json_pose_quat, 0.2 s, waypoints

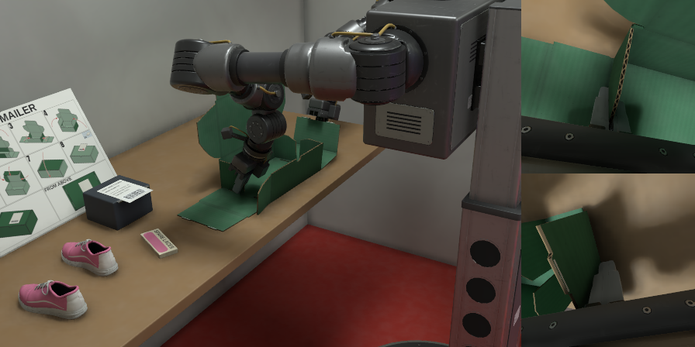R 474 -236 30, 2 40 -91, -3 -91 -40, 0. L 511 103 18, 46 0 -89, -1 -100 0, 2. Base. Camera -397 1262 730, 53 -74 -42, -82 -57 -5
{"right": {"position": [0.474, -0.236, 0.030], "rotation": [0.206, -0.978, 0.015, -0.006], "gripper": 0.000}, "left": {"position": [0.511, 0.103, 0.018], "rotation": [0.000, 0.971, -0.007, 0.239], "gripper": 0.002}, "base": [0.000, 0.000, 0.000]}

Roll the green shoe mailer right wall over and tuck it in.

{"right": {"position": [0.476, -0.228, 0.048], "rotation": [0.207, -0.978, 0.020, -0.018], "gripper": 0.015}, "left": {"position": [0.511, 0.103, 0.008], "rotation": [0.000, 0.976, -0.009, 0.217], "gripper": 0.000}}
